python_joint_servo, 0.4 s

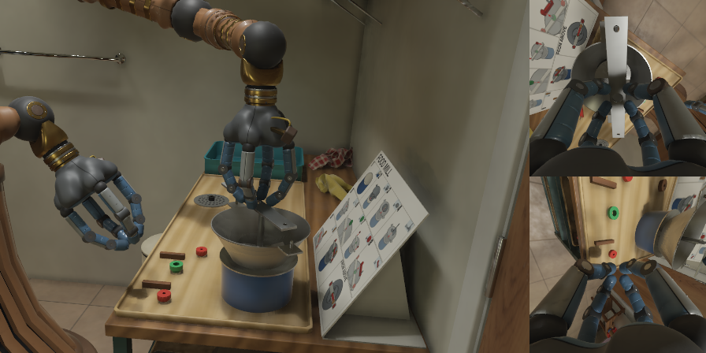R joints 79 51 -129 133 4 -73 102, 545 -167 935, 62 10 -78, 68 -56 46, 16, tips 0 -17 178, 18 0 179, 0 18 179, -17 1 179. L joints 4 75 -87 62 -105 85 -37, 782 -97 1029, 2 -1 -100, -8 -100 1, 35, tips 0 26 179, 28 -3 179, 2 -28 178, -28 3 178. Torso joints 486. Base. Camera 957 -901 1337, -19 93 -31, 97 22 6
right.servo_j([1.382, 0.892, -2.248, 2.318, 0.074, -1.278, 1.786])
right.gripper.move(0.016)
right.move_thumb(0.000, -0.017, 0.178)
right.move_index(0.018, 0.000, 0.179)
right.move_middle(0.000, 0.018, 0.179)
right.move_ring(-0.017, 0.001, 0.179)
left.servo_j([0.076, 1.317, -1.512, 1.076, -1.837, 1.481, -0.651])
left.gripper.move(0.035)
left.move_thumb(0.000, 0.026, 0.179)
left.move_index(0.028, -0.003, 0.179)
left.move_middle(0.002, -0.028, 0.178)
left.move_ring(-0.028, 0.003, 0.178)
torso.move(0.486)
base.move(0.000, 0.000, 0.000)

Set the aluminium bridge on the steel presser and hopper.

right.servo_j([1.383, 0.893, -2.249, 2.318, 0.074, -1.277, 1.786])
right.move_ring(-0.018, 0.000, 0.180)
left.servo_j([0.078, 1.309, -1.516, 1.040, -1.842, 1.456, -0.688])
left.gripper.move(0.020)
left.move_thumb(0.000, 0.022, 0.177)
left.move_index(0.021, 0.000, 0.175)
left.move_middle(0.000, -0.022, 0.176)
left.move_ring(-0.022, 0.000, 0.176)
